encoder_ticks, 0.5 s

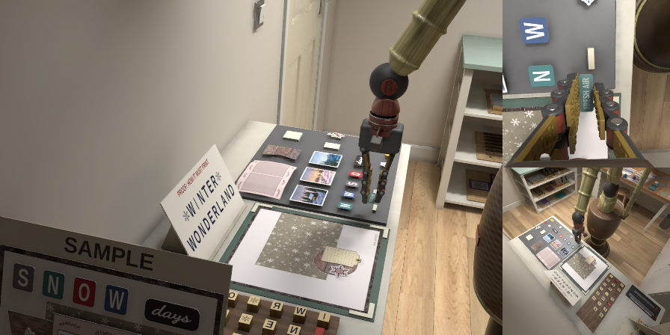R joints -6 5 42 107 -1 26 98, 458 42 72, -1 -1 -100, -100 2 1, 15. Torso joints 231. Base. Camera 415 1258 729, 24 -86 -45, -96 -29 4
1983,2109,2524,3269,2040,2342,3158,15,231,0,0,2048

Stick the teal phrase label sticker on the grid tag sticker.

1826,2175,2501,3186,2045,2380,3305,11,231,0,0,2048
